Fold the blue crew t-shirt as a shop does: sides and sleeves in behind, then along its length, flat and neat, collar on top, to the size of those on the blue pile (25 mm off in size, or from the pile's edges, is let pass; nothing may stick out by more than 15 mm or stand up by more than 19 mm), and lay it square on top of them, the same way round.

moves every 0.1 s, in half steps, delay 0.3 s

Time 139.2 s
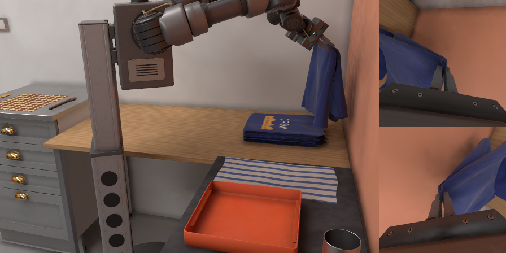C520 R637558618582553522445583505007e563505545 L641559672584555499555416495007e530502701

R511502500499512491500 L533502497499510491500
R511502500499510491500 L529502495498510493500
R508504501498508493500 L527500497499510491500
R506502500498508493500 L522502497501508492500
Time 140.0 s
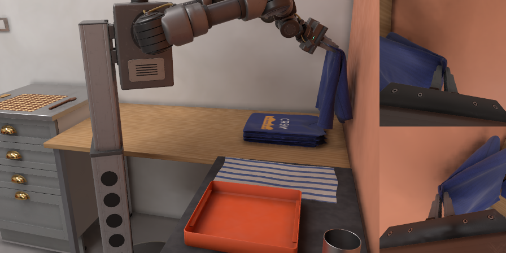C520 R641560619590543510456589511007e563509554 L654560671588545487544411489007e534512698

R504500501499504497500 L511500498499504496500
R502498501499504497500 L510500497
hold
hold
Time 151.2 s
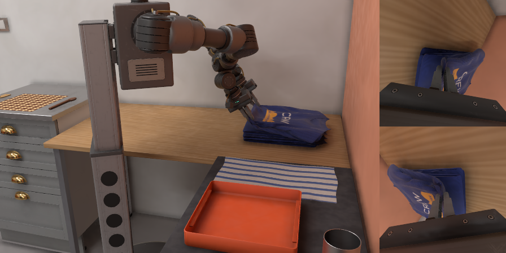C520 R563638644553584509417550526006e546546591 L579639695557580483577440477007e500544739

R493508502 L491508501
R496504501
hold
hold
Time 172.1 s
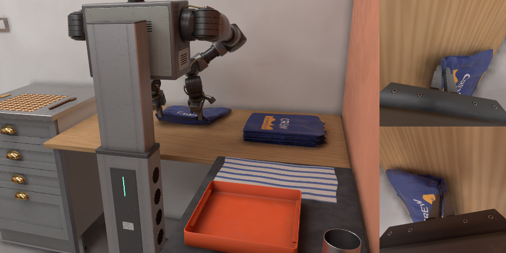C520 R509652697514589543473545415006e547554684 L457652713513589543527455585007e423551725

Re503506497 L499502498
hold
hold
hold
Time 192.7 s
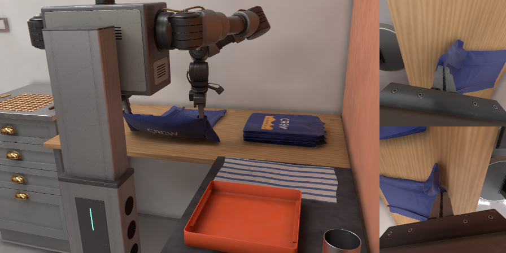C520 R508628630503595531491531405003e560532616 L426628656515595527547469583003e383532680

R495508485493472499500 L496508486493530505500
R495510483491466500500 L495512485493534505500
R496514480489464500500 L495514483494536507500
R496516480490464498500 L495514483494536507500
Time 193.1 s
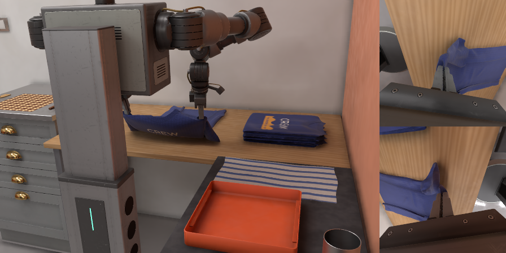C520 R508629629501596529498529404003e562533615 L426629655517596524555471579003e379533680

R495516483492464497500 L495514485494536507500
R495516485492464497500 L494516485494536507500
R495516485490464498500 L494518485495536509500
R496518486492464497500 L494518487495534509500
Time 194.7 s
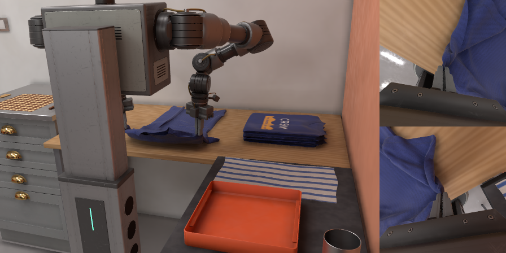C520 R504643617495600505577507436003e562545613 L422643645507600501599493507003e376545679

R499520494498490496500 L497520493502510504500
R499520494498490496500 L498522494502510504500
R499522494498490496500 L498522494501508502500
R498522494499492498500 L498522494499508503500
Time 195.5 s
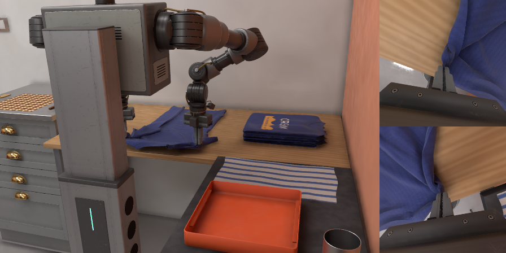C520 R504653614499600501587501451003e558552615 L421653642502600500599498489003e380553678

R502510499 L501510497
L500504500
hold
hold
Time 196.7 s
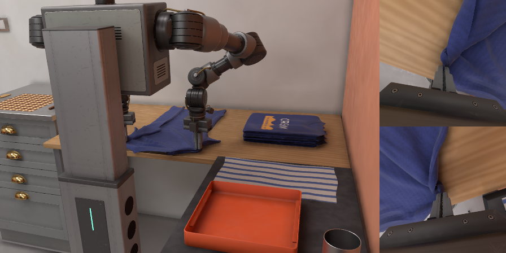C520 R504657614500600500588500453003e557556615 L421657641500600500599500487003e381556677

hold
hold
R498498501500500500511 L499498498500500500511
R500492500 L499494498
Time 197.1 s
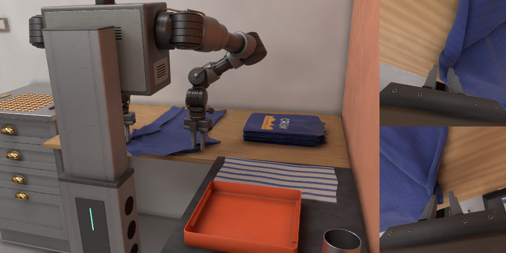C520 R504657614500600500588500453033e557556615 L421657641500600500599500486032e382556677

R502486499 L498486501
R502480499500502500500e502480506 L498478501500498500500
R504472498500504500500e502474506 L496472500500496500500
R506466498500506500500e506470504 L493468503500494500500
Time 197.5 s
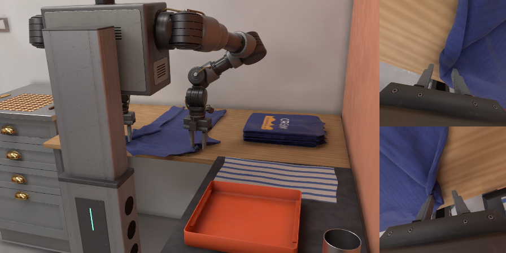C520 R504656614500600500588500453044e557555615 L421656641500600501599500486044e382554677

R510464498500510500500 L491464504500490500500
R518460501500518500500 L488458512500482500500
R526456504500526500500 L484456518500474500500
R535458506500532500500 L479458527500466500500
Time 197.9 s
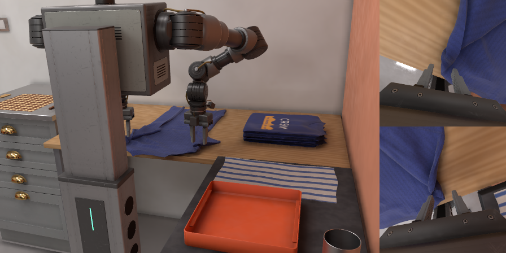C520 R505649613500600500586500449044e558549615 L419649642500600501600500490044e381549678

R539464509500536500500 L477464532500462500500
R541468513500538500500 L477468536500462500500
R541472515499538498500 L477474536500462500500
R539480516497536499500 L479478537500466500500e461472500
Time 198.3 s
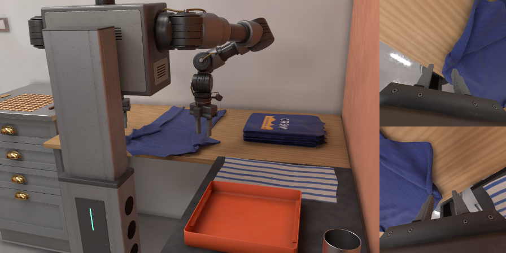C520 R512641615500600500573500432044e565541611 L415641647500600501599500513044e374542680

R538484516500534500500 L480482539500468500500e464474498
R536486517500532500500 L483486540500468500500e464480498
R538486518500530500500 L483488540498468501500e462486497
R539486520500530500500 L483486547500470500500e463484496
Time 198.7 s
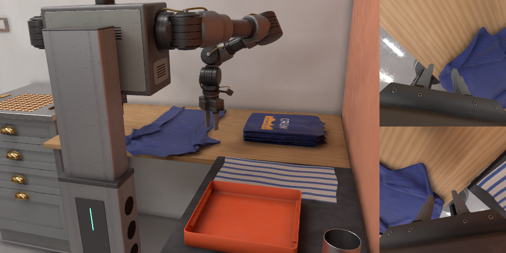C520 R519636618500600499555499416044e570537606 L411636654500600501594500535044e367537680

R537490521500530500500 L484490548500472500500e470486496
R536492522500528500500 L486492548500472500500
R534494522500526500500 L489492544500474500500
R530496520500522500500 L489494540500478500500
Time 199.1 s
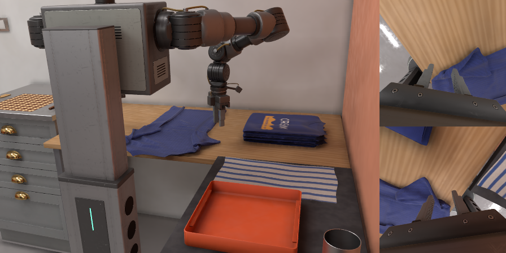C520 R527634621500600500535500406044e574533600 L408633663500600500583500555044e359533679

R524498516500518500500 L491498534500482500500
R519498514499512498500 L492500527502488499500
R515498509499508498500 L495500518502490499500
R507500506500504500500 L497500508
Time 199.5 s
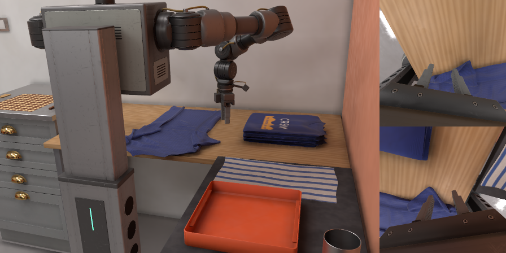C520 R534632626499600500517500401044e577532596 L405632673500600500571500570044e353531678

R503500501
hold
hold
R499502503502494499500
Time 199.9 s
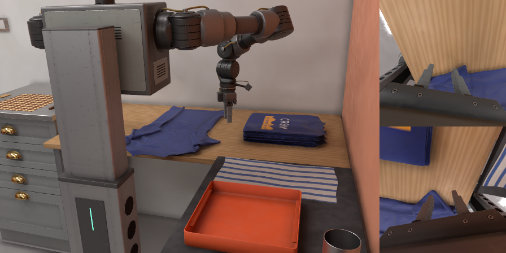C520 R536632628500600499513499401044e577532596 L404632675500600500568500573044e352531678

R495506504502488499500
R494510507500480500500e494498511
R493512509500474500500
R492516512500468500500
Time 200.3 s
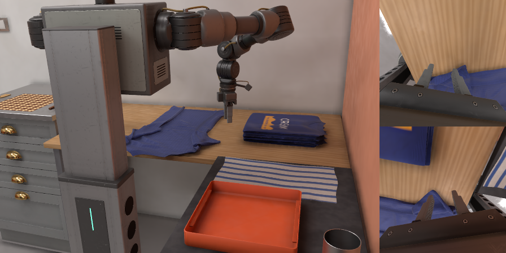C520 R536633628500600500515500401044e577532596 L405632675500600500568500573044e352531678

R490518513500464500500
R490520513500460500500
R489522514503460501500
R489524514503460501500
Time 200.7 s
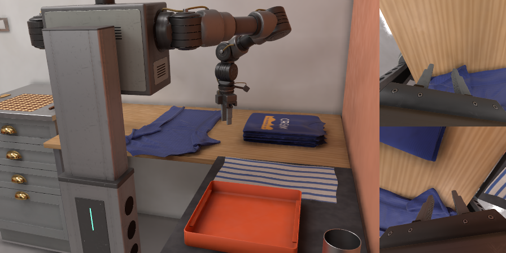C520 R534636630500600500534500406044e575532599 L405632675500600500568500573044e352531678

R490526513500462500500
R491528515500462500500
R491530515500462500500e485510520
R490532513503460501500
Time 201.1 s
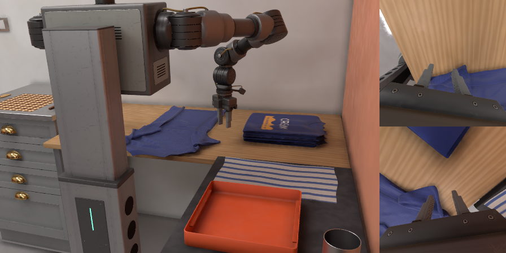C520 R532641633500600500563500422044e572536603 L405632675500600500568500573044e352531678

R489532514503460501500
R490536513500462500500
R490536513500462500500e484528513
R491534510502466499500e491534504
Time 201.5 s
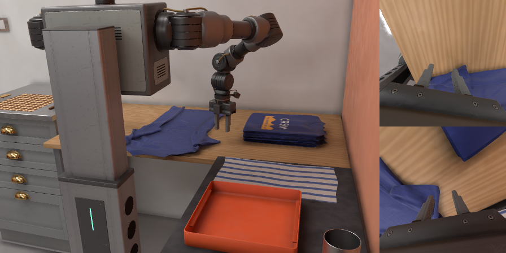C520 R530648636499600501582501443044e569540607 L405632675500600500568500573044e352532678

R491530510503470501500e494530501 L500500500
R495522509500478500500
R496516506500484500500
R497520503
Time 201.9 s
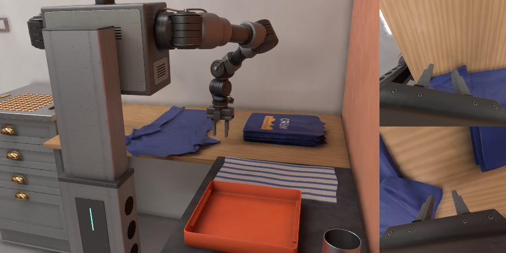C520 R528654638499600501593501463044e566544609 L405632675500600500568500573044e352531678

R498526501
R500524500
R502516499
R502508499
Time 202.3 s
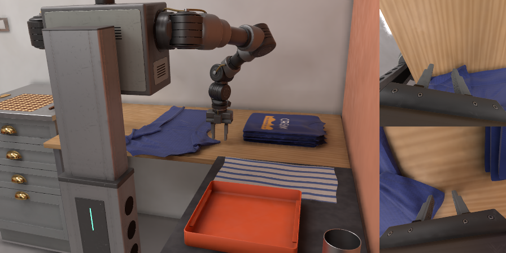C520 R527659640499600501596501472044e564548610 L405632675500600500568499573044e352531678

R499504498500498500495
R497502499
R496502500500500500490
R494502501
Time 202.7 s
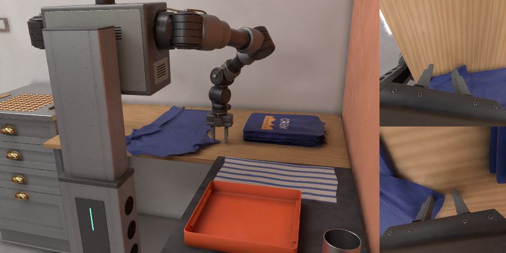C520 R528662640499600501596502472044e564550610 L405632675500600500568500573044e352531678

R494502502500500500495
R494502502
R494502501500500500495
R492502501
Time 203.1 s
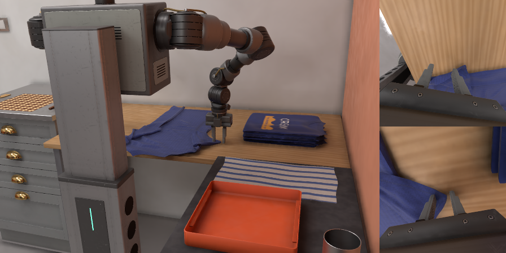C520 R527662640498600501596502473029e563551610 L405632675500600500568499573044e352531678

R494502501500500500493
R494502501
R494502501500500500491
R492502501
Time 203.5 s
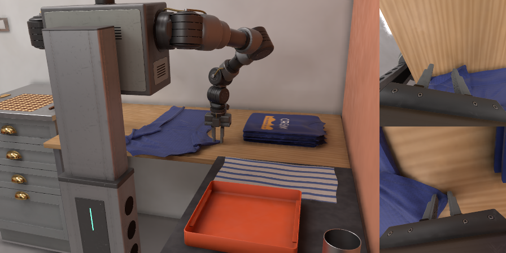C520 R525662640498600501596502473018e563551611 L405632675500600500568500573044e352531678

R494502501500500500495
R492502501
R492502501
hold
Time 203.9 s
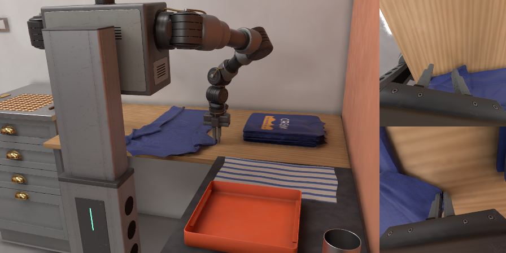C520 R524662640498600501596502473003e562551611 L405632675500600500568499573044e352531678

R496502502
hold
hold
R500494500
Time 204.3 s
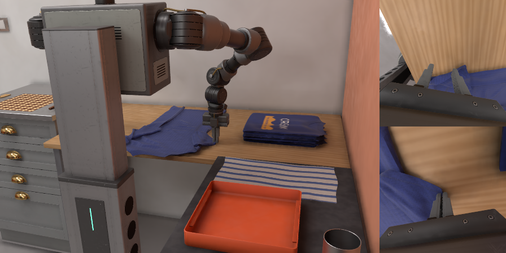C520 R523662641498600501596502473003e561551612 L405632675500600500568499573044e352531678

R498486501
R498476501
R497468499
R493460499
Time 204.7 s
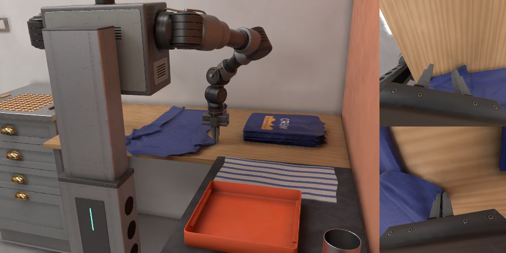C520 R523661641498600501596502473003e561551612 L405632675500600500568500573044e352531678

R491454500
R487448501
R484442503
R475438502499500498500e486456519
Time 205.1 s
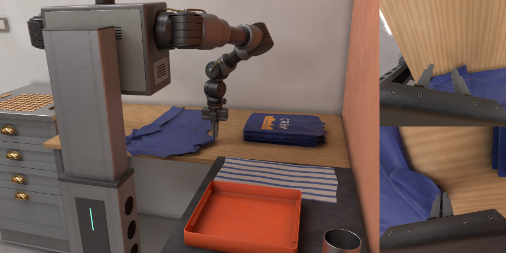C520 R522654641498600501596502473003e563547612 L405632675500600500568500573044e352531678

R468436503498502496500e482452523
R460438504e472454530
R454442505498502496500e466460532
R450452506498500494500
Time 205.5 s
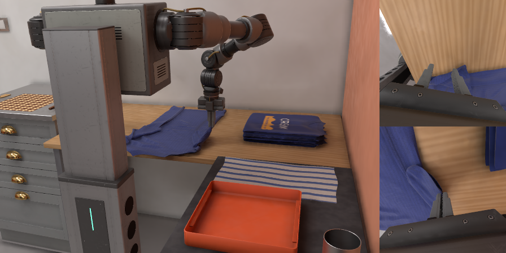C520 R518642641499600501596501473003e563539613 L405632675500600500568500573044e352531678

R447462508498500494500
R445480509498502494500
R443490509498502494500
R441498510498502496500
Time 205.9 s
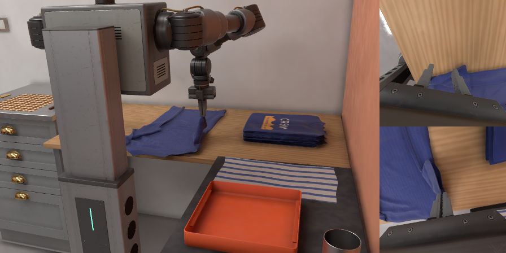C520 R507630643503600500596497471003e553529622 L405632675500600500568500573044e352531678

R438500512498502496500
R432500514498502496500
R431500512498500494500
R431500512499500494500
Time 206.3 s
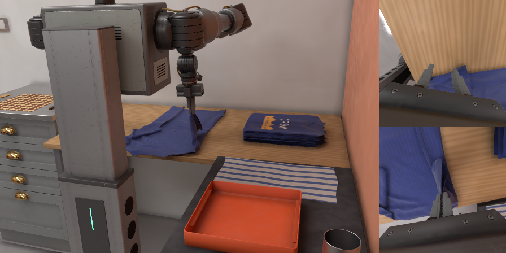C520 R497628644506600499595494470003e544529628 L405632675500600500568500573044e352531678

R434502513499500494500
R438508512498500494500e419496524
R443518509498500494500e416490521
R446528511499500494500e418506516
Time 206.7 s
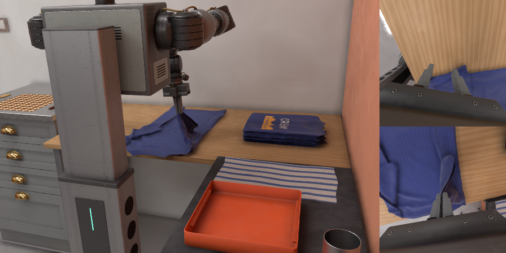C520 R482628647509600498595490470003e529530635 L405632675500600500568500573044e352531678

R446536512499500494500e420522513
R448542510498500494500
R450542511498500494500
R458540509
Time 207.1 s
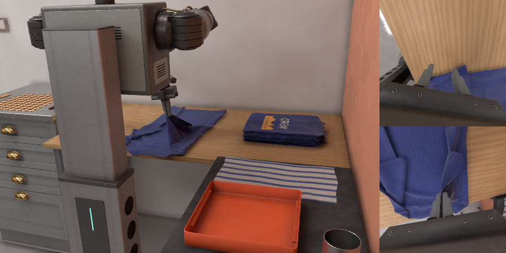C520 R470633650514599496594486470003e512530639 L405632675500600500568499573044e352531678

R464534507500500496500e453542497
R472530506500500496500e461538495
R476526504e459524496
R484520503499500498500e468514496
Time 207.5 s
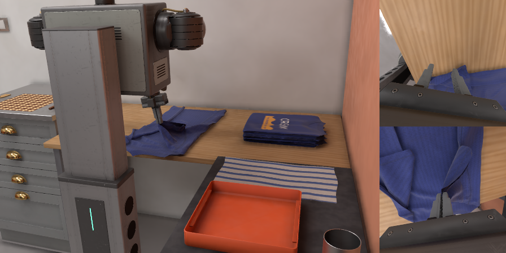C520 R461642652517598495594482470003e497538640 L404632675500600500568500573044e352532678

R487514501499500498500e477514497
R494508501
R498502501
hold
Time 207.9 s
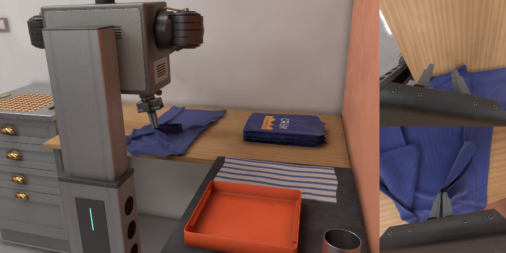C520 R456647653519598494593480470003e489543639 L405632675500600500568500573044e352531678

hold
hold
hold
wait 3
R498504501
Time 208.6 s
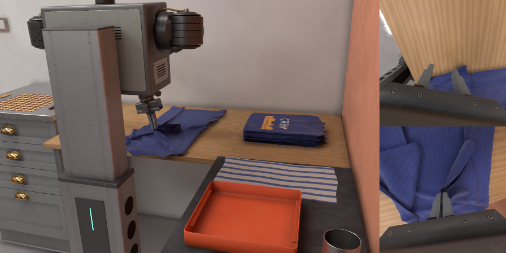C520 R455647653520598494593479470003e488545639 L405632675500600500568500573044e352531678

R494512502501500502500
R490520502502500506500
R488524503503500507500
R489526505502500506500
R491526504502500506500e507528495
R490528502502500506500e510532493
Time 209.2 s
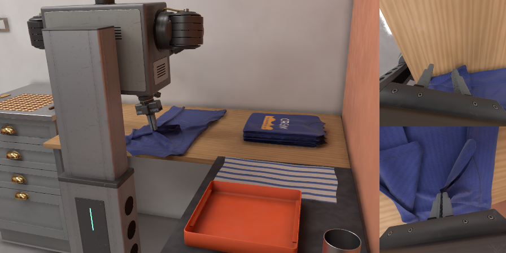C520 R454650653518598495593481470003e488547639 L404632675500600500568500573044e352531678

R493526503502500506500e510532493
R494522501e503526492
R496516500501500502514e499522494
R498510501
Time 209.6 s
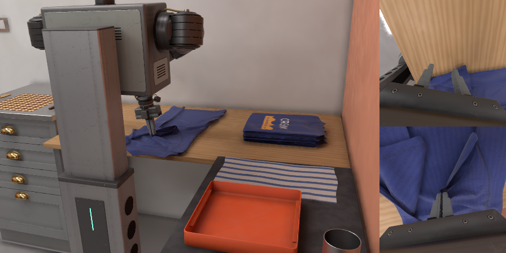C520 R452655654514599496594486469003e489552638 L404632675500600500568500573044e352532678

hold
R500500500
R499498498500500500516
hold
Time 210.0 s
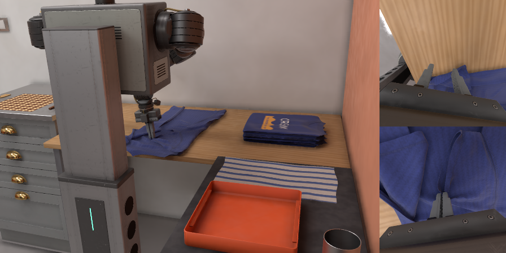C520 R451659654512599497594487469007e489557637 L405632675500600500568500573044e352531678

R500500500
hold
R500498500500500500511
R498490501
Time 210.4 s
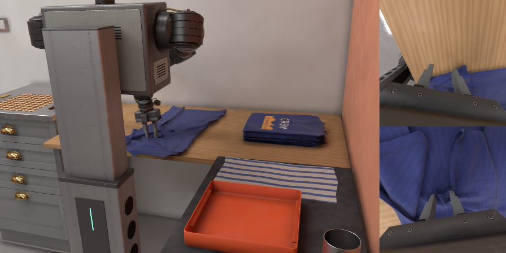C520 R451659654512599497594487469033e489557637 L405632675500600500568500573044e352531678

R498480501
R499468498
R503456497501502502500
R509444496502508504500
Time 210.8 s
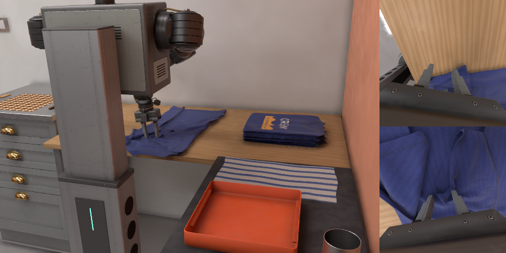C520 R451658654512599497594487469044e489556637 L405632675500600500568500573044e352531678

R519434494500516504500
R530432489501522506500e560454509
R534436487503526507500e566442506
R524458490502518504500e538456503
